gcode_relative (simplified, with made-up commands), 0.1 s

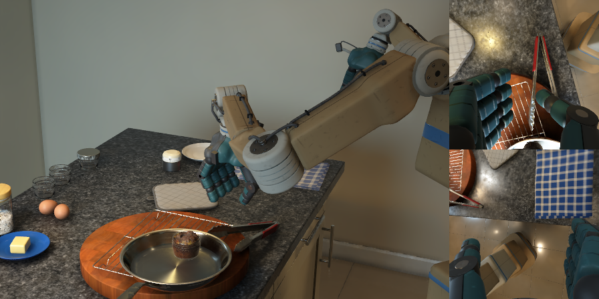R 622 7 281, -1 42 -91, 73 -62 -30, 156, tips 0 -96 181, 43 93 184, 14 93 184, -14 93 184, -43 93 184. L 424 473 156, 15 -12 -98, -89 -45 -8, 42, tips 0 35 180, 43 -33 184, 14 -33 184, -14 -33 184, -43 -33 184. Camera -1079 1159 908, 86 -37 -36, -39 -92 2

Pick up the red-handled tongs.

T2 G91 G1 X-1.8 Y-8.5 Z-5.1 A2.6 B0.1 C-0.5 S55.1
